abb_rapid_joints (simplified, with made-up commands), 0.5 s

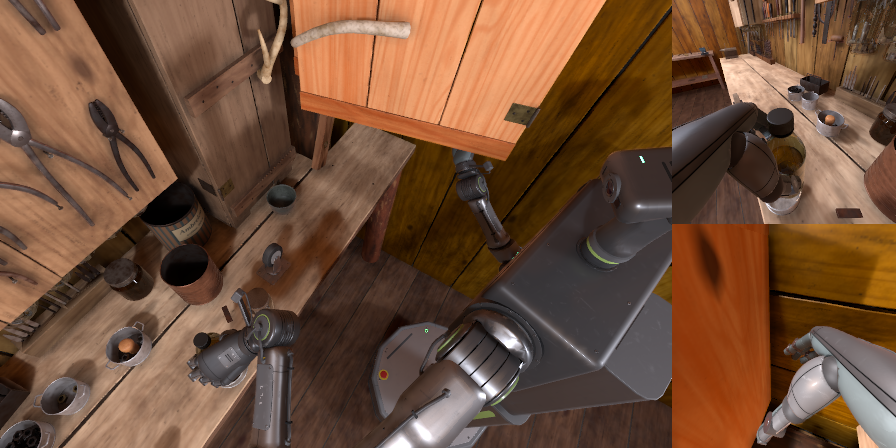R joints -1 2 129 -69 -27 163, 571 -340 1302, 84 21 51, 22 -97 3, 114, tips 18 -13 147, 25 124 148, 5 125 149, -15 125 145, -33 123 122. L joints 0 71 132 25 -108 131, 484 619 1177, 50 9 -86, 8 -100 -5, 58, tips 18 -18 148, 25 -94 149, 5 -95 149, -15 -86 145, -32 -89 130. Torso joints 907. Camera 156 528 2032, 39 -37 -84, -66 -75 2
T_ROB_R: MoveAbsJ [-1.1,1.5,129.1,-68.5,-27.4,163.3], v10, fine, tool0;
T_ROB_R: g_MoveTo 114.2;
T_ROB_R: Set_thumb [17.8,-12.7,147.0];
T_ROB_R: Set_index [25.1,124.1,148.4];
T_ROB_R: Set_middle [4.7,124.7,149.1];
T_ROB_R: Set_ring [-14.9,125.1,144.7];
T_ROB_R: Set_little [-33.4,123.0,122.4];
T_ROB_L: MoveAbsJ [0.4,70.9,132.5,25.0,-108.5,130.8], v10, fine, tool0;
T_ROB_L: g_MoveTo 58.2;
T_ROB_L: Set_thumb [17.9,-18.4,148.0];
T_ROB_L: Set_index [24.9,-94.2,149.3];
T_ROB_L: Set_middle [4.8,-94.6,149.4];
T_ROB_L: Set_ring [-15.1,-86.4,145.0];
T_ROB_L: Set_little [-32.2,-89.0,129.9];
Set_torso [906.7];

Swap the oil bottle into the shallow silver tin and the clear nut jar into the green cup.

T_ROB_R: MoveAbsJ [-1.1,1.5,129.1,-68.6,-27.5,163.4], v10, fine, tool0;
T_ROB_R: Set_thumb [17.7,-12.6,147.0];
T_ROB_R: Set_middle [4.7,124.6,149.1];
T_ROB_L: MoveAbsJ [-1.7,70.2,132.3,23.4,-109.8,133.3], v50, fine, tool0;
T_ROB_L: g_MoveTo 43.2;
T_ROB_L: Set_thumb [21.6,-60.8,136.0];
T_ROB_L: Set_index [23.9,-69.3,144.4];
T_ROB_L: Set_middle [5.7,-78.7,145.5];
T_ROB_L: Set_ring [-15.1,-85.8,144.9];
T_ROB_L: Set_little [-32.3,-89.6,129.9];
